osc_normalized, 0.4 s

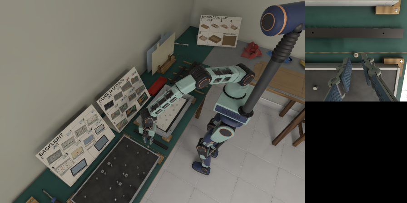R 378 523 71, -1 -1 -100, -96 -26 1, 24. Base. Camera 15 1049 1226, 34 -55 -76, -84 -54 0

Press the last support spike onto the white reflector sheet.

[-0.011, 0.017, -0.124, -0.009, -0.010, 0.000, 0.66, 0.000, 0.000, 0.000]
